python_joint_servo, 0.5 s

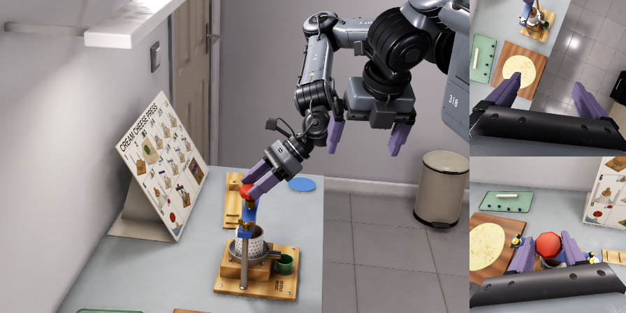R joints 78 56 -106 128 -29 -62 -58, 494 -178 238, 76 8 -65, 11 -99 0, 49. L joints 133 56 -101 125 -73 39 -107, 379 173 504, 1 -35 -94, -99 9 -4, 94. Torso joints 586. Base. Camera 729 1018 907, -14 -89 -44, -99 15 3
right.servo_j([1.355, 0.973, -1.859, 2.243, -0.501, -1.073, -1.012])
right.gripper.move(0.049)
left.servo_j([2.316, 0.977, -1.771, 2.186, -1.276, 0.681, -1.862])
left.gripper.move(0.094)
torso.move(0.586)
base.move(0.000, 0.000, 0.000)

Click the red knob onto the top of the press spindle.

right.servo_j([1.367, 0.963, -1.932, 2.223, -0.381, -1.075, -1.083])
right.gripper.move(0.036)
